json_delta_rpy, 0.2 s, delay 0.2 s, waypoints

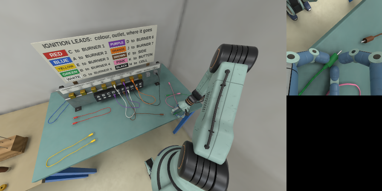R 290 -201 827, 5 54 -84, 89 35 28, 20, tips 0 -18 132, 15 9 131, -16 10 133. Base. Camera 40 181 1547, 57 -24 -78, -38 -92 0

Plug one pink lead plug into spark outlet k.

{"arm": {"position": {"x": 0.0, "y": 0.0, "z": 15.0}, "rotation": {"roll": -0.3, "pitch": -0.6, "yaw": -0.8}, "grip": 0.20, "thumb": {"thumb_x": 0.0, "thumb_y": -6.5, "thumb_z": 1.0}, "index": {"index_x": 2.4, "index_y": 1.1, "index_z": 1.2}, "middle": {"middle_x": -2.5, "middle_y": 0.0, "middle_z": 0.0}}, "base": {"forward": 0.4, "left": 0.0, "turn_left": 0.0}}
